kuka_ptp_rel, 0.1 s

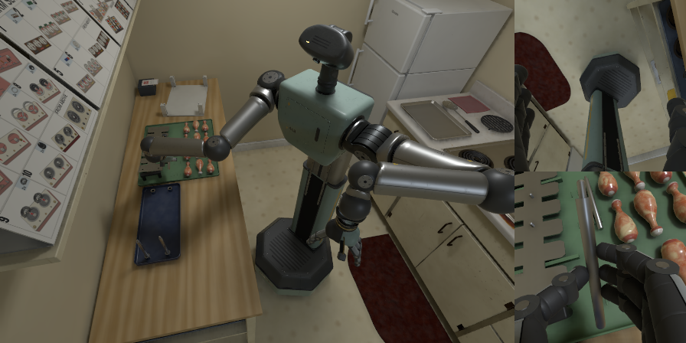R joints 71 -12 85 71 71 26 76, 457 -568 142, -46 -55 -70, -74 67 -5, 7, tips 0 -19 144, 23 5 146, 0 5 146, -23 6 146. L joints 156 67 -140 138 -84 24 -90, 354 341 331, 0 0 -100, 48 -88 -1, 126, tips 0 76 145, 23 -74 147, 0 -74 147, -23 -74 147. Torso joints 868. Base. Camera 800 462 1106, -46 -49 -74, -74 67 1

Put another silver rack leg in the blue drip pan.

R: PTP_REL {A1 -2.55, A2 -1.28, A3 -1.36, A4 -2.64, A5 -1.99, A6 5.27, A7 3.45}
R: GRIP(0.0)
